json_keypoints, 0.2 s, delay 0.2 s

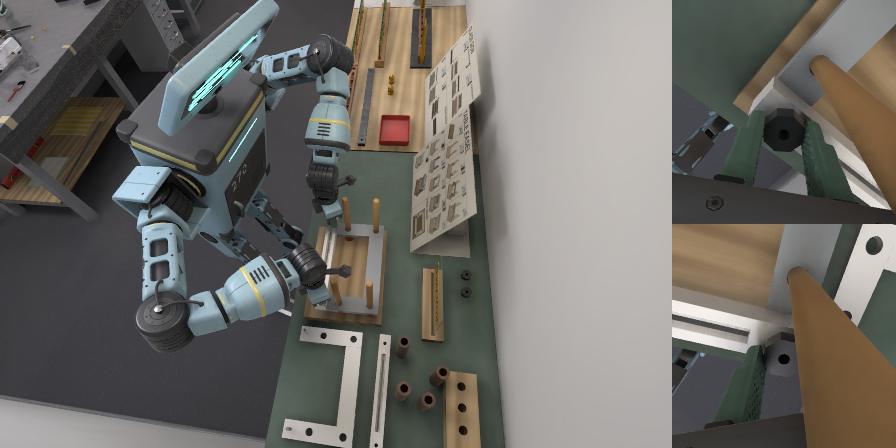R 434 -286 141, 0 0 -100, 64 -77 0, 31. L 380 -42 142, 0 0 -100, 65 -76 0, 30. Base. Camera 678 -568 1084, -25 46 -85, 94 34 -9
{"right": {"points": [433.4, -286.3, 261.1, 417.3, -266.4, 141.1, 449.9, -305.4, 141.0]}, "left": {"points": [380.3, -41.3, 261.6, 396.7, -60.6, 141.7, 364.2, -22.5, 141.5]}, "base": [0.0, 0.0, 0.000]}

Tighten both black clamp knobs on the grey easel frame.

{"right": {"points": [433.1, -285.7, 261.0, 435.5, -275.6, 141.0, 431.8, -295.7, 141.0]}, "left": {"points": [380.4, -41.4, 261.6, 378.7, -51.4, 141.6, 382.2, -31.7, 141.6]}, "base": [0.0, 0.2, 0.000]}
